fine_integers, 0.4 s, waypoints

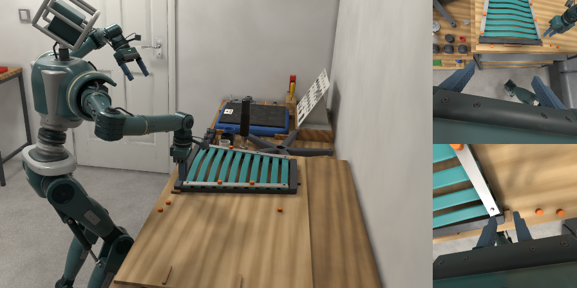R 265 -479 891, 0 0 -100, -71 -71 0, 32. L 323 -36 1160, 26 -54 -80, -86 -51 7, 110. Base. Camera -542 -1752 1641, 55 74 -38, 81 -59 3
26505,-47869,89056,-29004,12018,-53,3200,32305,-3636,116011,23352,-13016,7270,11000,0,0,0

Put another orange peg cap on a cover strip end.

13224,-54375,88501,-29013,12017,5,3200,32289,-3641,115993,23353,-13018,7283,11000,19,3,5
